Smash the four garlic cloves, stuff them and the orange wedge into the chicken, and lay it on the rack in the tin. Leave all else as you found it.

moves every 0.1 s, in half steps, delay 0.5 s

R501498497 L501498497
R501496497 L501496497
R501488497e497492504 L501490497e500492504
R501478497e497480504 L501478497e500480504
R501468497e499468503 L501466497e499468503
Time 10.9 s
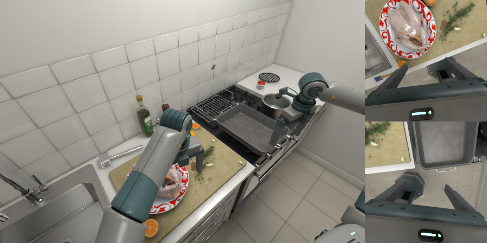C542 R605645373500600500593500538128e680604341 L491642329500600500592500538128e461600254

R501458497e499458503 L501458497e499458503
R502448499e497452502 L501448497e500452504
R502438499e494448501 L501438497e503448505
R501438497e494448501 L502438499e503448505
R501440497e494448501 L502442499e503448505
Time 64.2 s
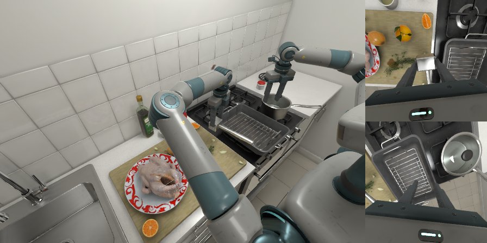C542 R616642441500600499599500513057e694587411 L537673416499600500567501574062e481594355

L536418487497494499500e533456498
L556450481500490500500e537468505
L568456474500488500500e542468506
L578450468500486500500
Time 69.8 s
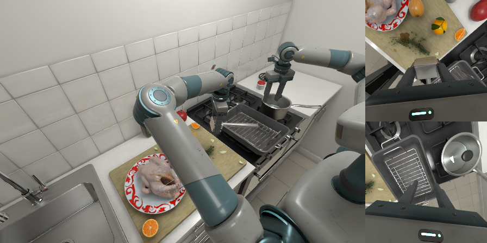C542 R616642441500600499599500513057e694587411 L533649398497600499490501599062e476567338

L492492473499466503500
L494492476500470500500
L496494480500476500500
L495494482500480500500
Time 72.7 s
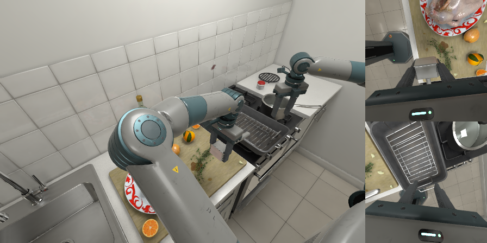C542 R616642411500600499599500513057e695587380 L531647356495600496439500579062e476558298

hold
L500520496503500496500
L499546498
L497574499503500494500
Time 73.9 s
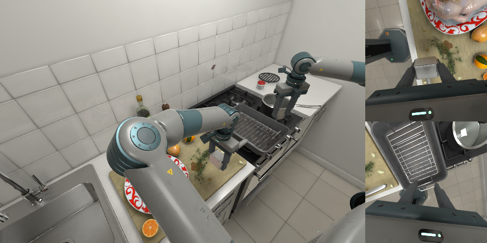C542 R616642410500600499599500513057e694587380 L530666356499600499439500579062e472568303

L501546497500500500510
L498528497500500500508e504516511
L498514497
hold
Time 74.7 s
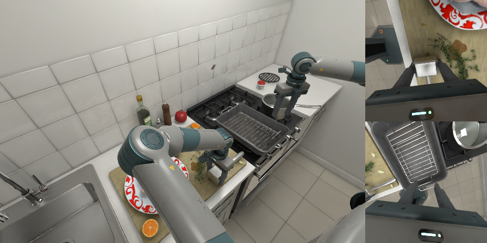C542 R616642410500600499599500513057e694587380 L530690356500600500439500579070e472580311

L502462499495500507500
L503452501493500508500
L504454500493500508500
L502470499
L501484497497500504500
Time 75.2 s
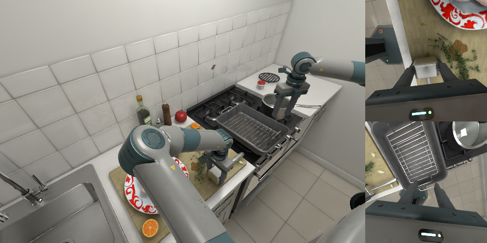C542 R616642410500600499599500513057e694587380 L530690356499600500439500579070e473579311

hold
L499498498500500500460
L499500498500500500460
L499500498500500500460
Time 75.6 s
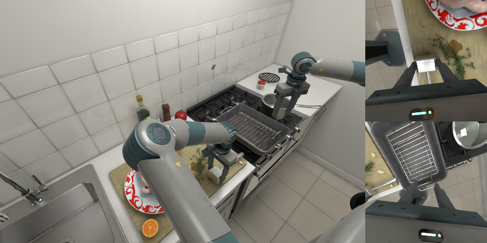C542 R616642410500600499599500513057e694587380 L531682356494600496439500579070e476575311

L499498498500500500490
L498500497500500500490
L498500497500500500490
hold
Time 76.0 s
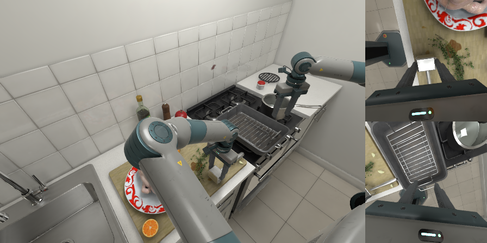C542 R616642410500600500599500513057e694587380 L531682356494600495439500579062e477574311

hold
L499480498
L499460498502500499500
L502438499
L503426496504500495500e493466472
L503410496505500493500e491460464
L502396499505502493500
L512386505505510493500
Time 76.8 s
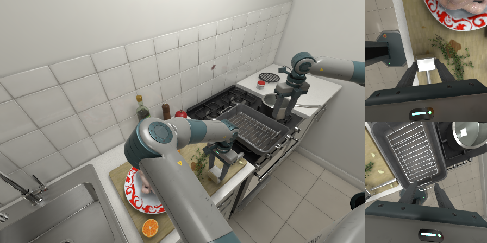C542 R616642410500600499599500513057e694587380 L531680356494600495439500579062e477573311

L521384509505520493500
L534404516504530495500
L540428519503538496500
L546452520502542499500
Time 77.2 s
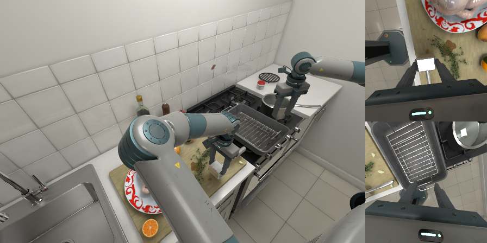C542 R616642410500600499599500513057e694587380 L531667356496600497439500579062e475566304

L546462520502544499500e532502528
L545468519502544499500e533502530
L545468519500544500500e533504530
L545468519500544500500e534508532
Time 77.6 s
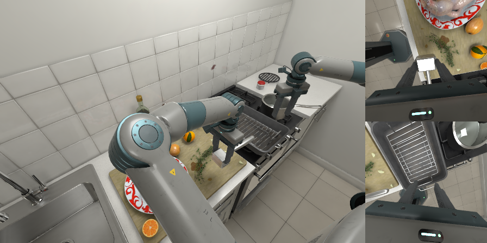C542 R616642410500600500599500513057e694587380 L535648359500600500450500587062e477561301

L545468519502544499500e534510532
L546470520501544497500e535510531
L543468520501544497500
L545468519500544500500
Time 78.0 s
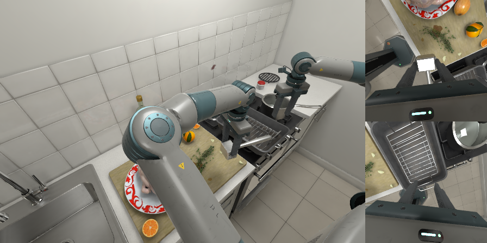C542 R616642410500600499599500513057e694587380 L544641363500600500476500597062e482561306

L545468519502544499500
L545468519502544499500
L542470518502542499500
L537472516500538500500
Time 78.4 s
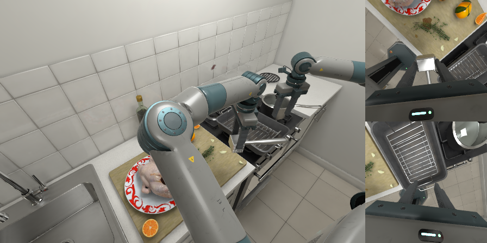C542 R616642410500600499599500513057e694587380 L552636367500600500504500600062e489562311

L533476514500532500500
L526480510499526498500
L522484506501520497500
L513488502502512499500
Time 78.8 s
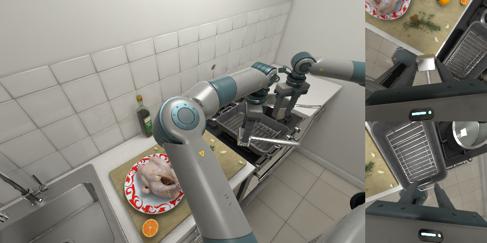C542 R616642410500600500599500513057e694587380 L560631371500600500532500595062e496563316

hold
hold
L500496496499500498500
hold
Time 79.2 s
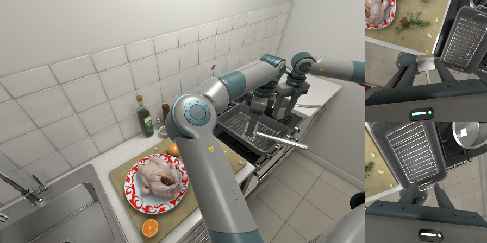C542 R616642410500600500599500513057e694587380 L566627374500600500550500587062e501564319

L498520497
L498636501e483562530
L497770502e474630560
L496870500e477688577
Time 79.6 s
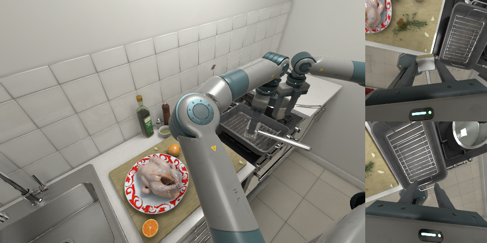C542 R616642410500600500599500513057e694587380 L567626374500600500553500585062e502564319

L500856496e490694569
L501622490498502497500e498572526
L504364491e501432477
L500260491
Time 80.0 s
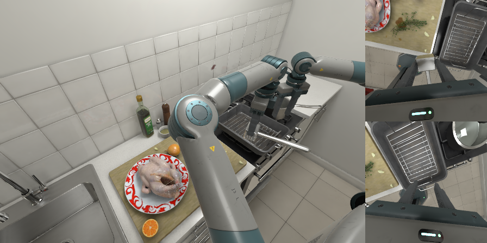C542 R616642410500600500599500513057e694587380 L567640375500600500553500585062e499574324

L497270490
L479366496500492500500
L456444506500482500500
L432490513498472501500
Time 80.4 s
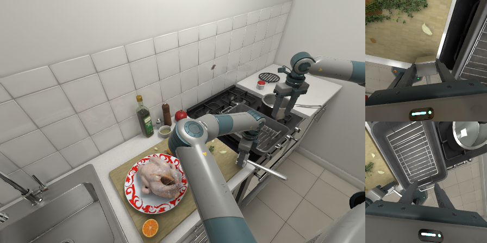C542 R616642411500600499599500513057e694587380 L567683375500600499553501585062e498589330

L414502514499466498500
L404502512499462498500e450502475
L397504512500458500500
L391504515500456500500
